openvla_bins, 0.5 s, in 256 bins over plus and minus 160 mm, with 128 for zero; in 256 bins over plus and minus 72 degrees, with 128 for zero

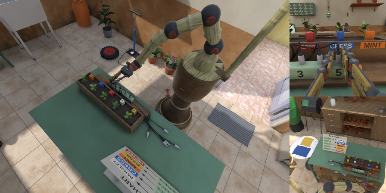R -248 -122 1060, -66 60 -46, -74 -61 28, 21. Base. Camera 920, 9 -54 -84

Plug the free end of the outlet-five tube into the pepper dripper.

134 122 131 128 129 129 49 128 128 128
